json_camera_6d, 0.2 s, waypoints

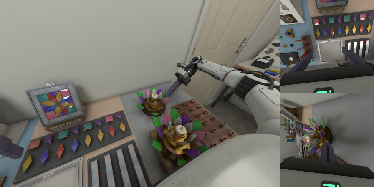R 186 5 628, -63 75 22, 63 31 71, 2. L -366 164 205, 0 75 66, 90 -29 34, 128. Base. Camera 478, 0 -75 -66
{"right": {"position": [0.186, 0.005, 0.628], "rotation": [-0.464, -0.587, 0.663, 0.627, 0.312, 0.714], "gripper": 0.002}, "left": {"position": [-0.366, 0.164, 0.205], "rotation": [-0.446, -0.589, 0.674, 0.895, -0.294, 0.335], "gripper": 0.128}, "base": [0.000, 0.000, 0.000]}

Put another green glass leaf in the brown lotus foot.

{"right": {"position": [0.186, 0.005, 0.628], "rotation": [-0.465, -0.587, 0.663, 0.626, 0.312, 0.715], "gripper": 0.017}, "left": {"position": [-0.366, 0.164, 0.206], "rotation": [-0.446, -0.589, 0.674, 0.895, -0.294, 0.336], "gripper": 0.128}, "base": [0.000, 0.000, 0.000]}
